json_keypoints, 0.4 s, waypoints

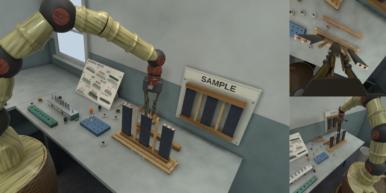R 556 -384 277, 0 0 -100, 29 -96 0, 18. Base. Camera -219 -688 812, 80 35 -48, 44 -89 9
{"arm": {"points": [555.7, -384.5, 396.6, 550.1, -366.0, 276.7, 561.0, -402.3, 276.5]}, "base": [0.0, 0.0, 0.000]}

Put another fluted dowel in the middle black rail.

{"arm": {"points": [550.3, -322.7, 417.4, 544.7, -304.2, 297.5, 555.6, -340.4, 297.4]}}
